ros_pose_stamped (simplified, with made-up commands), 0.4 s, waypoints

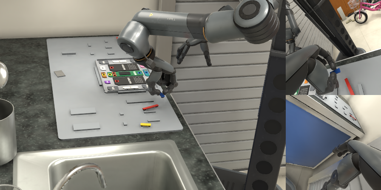R 231 -139 767, 0 0 -100, 98 17 0, 96, tips 17 -13 122, 29 106 123, 6 107 125, -18 107 121. L 230 336 856, 0 1 -100, 60 80 1, 0, tips 17 -34 108, 25 -54 110, 6 -44 67, -13 -40 59. Camera -101 1579 1546, 26 -84 -48, -94 -32 5
right_pose: {position: {x: 0.2309, y: -0.1392, z: 0.7671}, orientation: {x: 0.643, y: 0.766, z: -0.002, w: 0.002}}
right_gripper: {position: 0.0960}
right_thumb: {thumb_x: 0.0168, thumb_y: -0.0128, thumb_z: 0.1219}
right_index: {index_x: 0.0291, index_y: 0.1060, index_z: 0.1235}
right_middle: {middle_x: 0.0056, middle_y: 0.1071, middle_z: 0.1246}
right_ring: {ring_x: -0.0180, ring_y: 0.1068, ring_z: 0.1211}
left_pose: {position: {x: 0.2302, y: 0.3362, z: 0.8560}, orientation: {x: 0.316, y: 0.949, z: 0.003, w: 0.001}}
left_gripper: {position: 0.0000}
left_thumb: {thumb_x: 0.0171, thumb_y: -0.0335, thumb_z: 0.1080}
left_index: {index_x: 0.0246, index_y: -0.0543, index_z: 0.1096}
left_middle: {middle_x: 0.0056, middle_y: -0.0440, middle_z: 0.0674}
left_ring: {ring_x: -0.0133, ring_y: -0.0403, ring_z: 0.0594}

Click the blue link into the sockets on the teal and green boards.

right_pose: {position: {x: 0.2307, y: -0.1389, z: 0.7672}, orientation: {x: 0.643, y: 0.766, z: -0.001, w: 0.002}}
right_thumb: {thumb_x: 0.0168, thumb_y: -0.0127, thumb_z: 0.1219}
right_index: {index_x: 0.0291, index_y: 0.1059, index_z: 0.1235}
right_middle: {middle_x: 0.0056, middle_y: 0.1070, middle_z: 0.1246}
left_pose: {position: {x: 0.2988, y: 0.2433, z: 0.8559}, orientation: {x: -0.070, y: 0.998, z: 0.002, w: 0.005}}
left_thumb: {thumb_x: 0.0182, thumb_y: -0.0383, thumb_z: 0.1055}
left_index: {index_x: 0.0246, index_y: -0.0491, index_z: 0.1071}
left_middle: {middle_x: 0.0056, middle_y: -0.0451, middle_z: 0.0634}
left_ring: {ring_x: -0.0133, ring_y: -0.0414, ring_z: 0.0577}
